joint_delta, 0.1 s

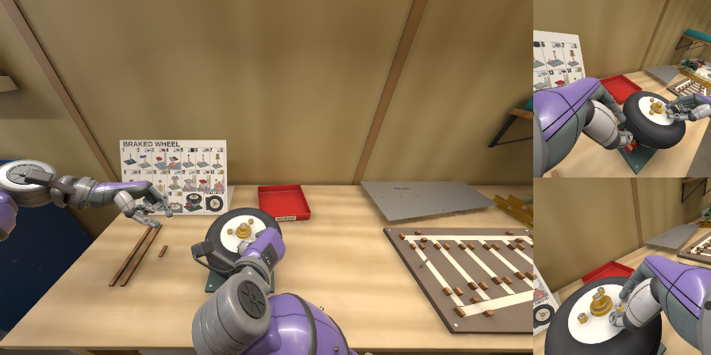R joints 45 3 -62 127 -39 -111 109, 434 35 992, 62 37 -69, 58 -81 9, 16, tips 17 24 124, 15 66 126, 7 43 72, -10 40 65. L joints 64 74 -40 97 128 -62 -4, 454 247 1046, -32 -67 -67, -90 43 0, 9, tips 15 -30 125, 15 -64 125, 6 -44 74, -10 -40 66. Torso joints 455. Base. Head 0 34. Camera 164 0 1359, 83 0 -56, 0 -100 0

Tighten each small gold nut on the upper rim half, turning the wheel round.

R499534514530556545479504t496496501i500500500m500500502r500500501 L501500500500500500501499t500501500i500500500m500500500r500500500
